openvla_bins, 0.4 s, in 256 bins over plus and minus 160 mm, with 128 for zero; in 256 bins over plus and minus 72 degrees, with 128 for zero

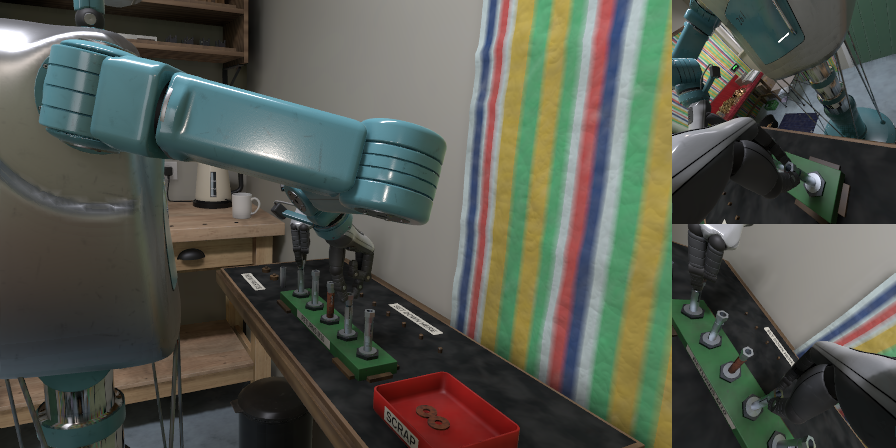R 25 121 892, -4 98 21, 75 -11 66, 4, tips 15 33 124, 16 59 125, 7 44 63. L -74 76 1090, -4 98 20, 15 -20 97, 3, tips 16 -34 124, 16 -61 125, 7 -45 63. Base. Camera 422, 4 -98 -21

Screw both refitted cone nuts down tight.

127 128 127 126 187 141 0 128 128 128 128 128 128 128 128 128 128 128 128 125 187 140 0 128 128 128 128 128 128 128 128 128 128 128 128
